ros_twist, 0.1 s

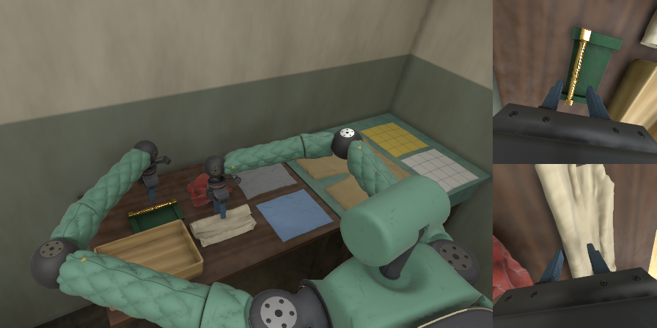R 709 171 43, -27 -4 -96, -95 -14 27, 46. L 823 425 106, 0 0 -100, -99 -15 0, 44. Camera -224 486 1073, 72 -32 -62, -35 -93 7

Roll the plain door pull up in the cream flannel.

right_twist: {linear: {x: -0.005, y: -0.001, z: -0.032}, angular: {x: 0.00, y: 0.00, z: 0.00}}
right_gripper: {position: 0.046}
left_twist: {linear: {x: 0.000, y: 0.000, z: 0.000}, angular: {x: 0.00, y: 0.00, z: 0.00}}
left_gripper: {position: 0.044}
